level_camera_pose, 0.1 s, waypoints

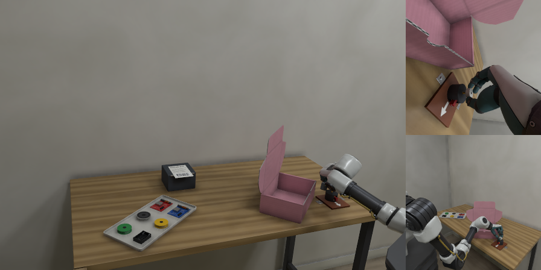R 548 644 1338, 44 81 37, -48 -14 87, 16, tips 15 31 124, 24 64 125, 6 60 125, -11 43 56, -22 42 51. Base. Camera 1510, 1 32 95, 100 -4 0
R637661584544581537452486587016t500500500i500500500m500500500r500500500l500500500 B500500500

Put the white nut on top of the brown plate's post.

R637661584544581537452486587000t501510497i498492498m500498499l501499501 B500499500
